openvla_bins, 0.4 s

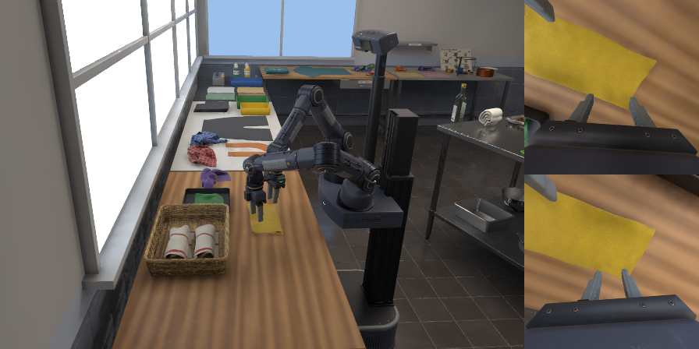R 46 107 1926, -8 92 39, -49 -38 79, 36. L -21 165 1776, 5 92 39, 39 35 -85, 65. Base. Camera 905, 2 -92 -39

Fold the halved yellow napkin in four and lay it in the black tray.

136 133 113 123 159 146 107 124 119 144 130 154 135 139 128 128 128
